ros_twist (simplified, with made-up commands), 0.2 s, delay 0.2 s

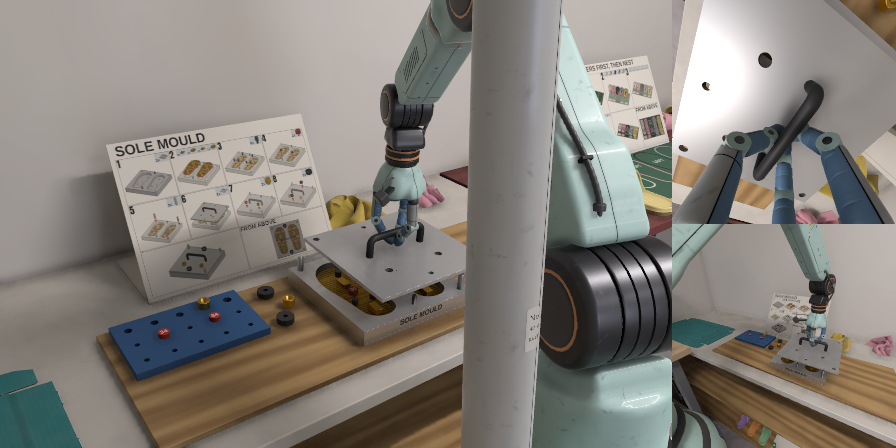R 486 -181 122, 1 -1 -100, 100 0 1, 0, tips 0 -7 146, 6 4 146, -6 3 147. Base. Camera -297 527 657, 73 -53 -44, -58 -82 3

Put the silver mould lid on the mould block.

twist: {linear: {x: 0.000, y: 0.036, z: -0.022}, angular: {x: 0.00, y: 0.00, z: 0.00}}
gripper: {position: 0.000}
thumb: {thumb_x: 0.000, thumb_y: 0.000, thumb_z: 0.000}
index: {index_x: 0.000, index_y: 0.000, index_z: 0.000}
middle: {middle_x: 0.000, middle_y: 0.000, middle_z: 0.000}
cmd_vel: {linear: {x: 0.000, y: 0.000}, angular: {z: 0.00}}
